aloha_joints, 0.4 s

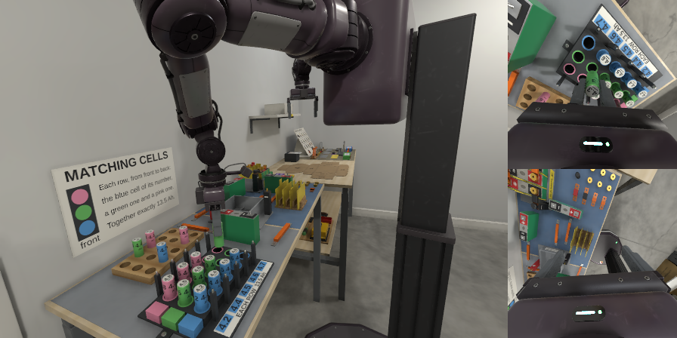R joints 161 61 -146 123 -84 29 -168, 380 -320 404, 0 0 -100, -82 -57 0, 110. L joints 85 79 -117 121 -63 -16 -5, 323 332 128, 0 0 -100, -73 68 0, 25. Torso joints 855. Base. Camera -94 710 407, 59 -78 -22, -80 -59 -5
[1.492, 1.377, -2.041, 2.103, -1.096, -0.286, -0.090, 0.23, 2.805, 1.070, -2.552, 2.144, -1.470, 0.503, -2.925, 1.00, 0.855, 0.000, 0.000, 0.000]

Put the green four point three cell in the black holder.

[1.480, 1.328, -2.131, 2.055, -0.990, -0.309, -0.107, 0.00, 2.808, 1.072, -2.551, 2.146, -1.474, 0.504, -2.926, 1.00, 0.855, 0.000, 0.000, 0.000]
